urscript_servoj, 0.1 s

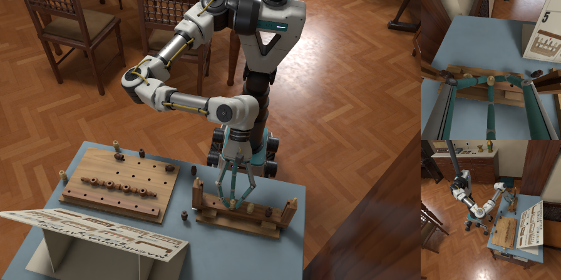R joints 77 33 -66 107 -134 89 -1, 651 -32 870, 57 6 -82, -32 -90 -29, 16, tips 0 -15 199, 14 7 200, -11 7 199. Torso joints 261. Base. Camera 1143 -52 1758, -63 -8 -77, -18 98 5
servoj([1.3403, 0.5707, -1.1485, 1.8731, -2.3356, 1.5593, -0.0251])
rq_move(231)
set_thumb([0.000, -0.015, 0.199])
set_index([0.014, 0.007, 0.200])
set_middle([-0.011, 0.007, 0.199])
set_torso([0.261])
set_base([0.000, 0.000, 0.0000])

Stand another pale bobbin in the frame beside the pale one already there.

servoj([1.3409, 0.5702, -1.1485, 1.8747, -2.3349, 1.5613, -0.0240])
rq_move(227)
set_thumb([0.000, -0.017, 0.199])
set_index([0.015, 0.008, 0.200])
set_middle([-0.012, 0.007, 0.199])
